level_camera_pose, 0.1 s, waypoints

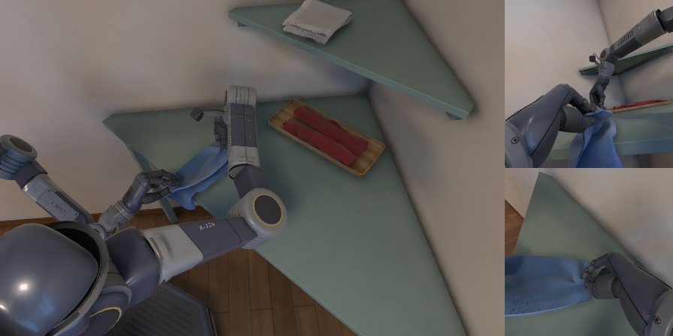R -119 714 609, -7 97 -24, -34 20 92, 0, tips 15 49 122, 25 62 125, 4 40 121, -10 43 56, -22 42 51. L -250 710 473, 79 41 45, -12 84 -53, 0, tips 15 -38 126, 24 -50 126, 6 -51 126, -10 -43 56, -22 -42 51. Base. Camera 776, -4 81 59, 100 5 0
R470679402493597476466520592000t500500500i500500500m500500500r500500500l500500500 L438677368579541545488584447000t500500500i500500500m500500500r500500500l500500500 B500500500

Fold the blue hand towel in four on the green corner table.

R471680401493597476466520592001t502515493i498489497m500498499l501499501 L439679367579540546487585449001t502475490i496511495m500510494r499501500l501501501 B500499500
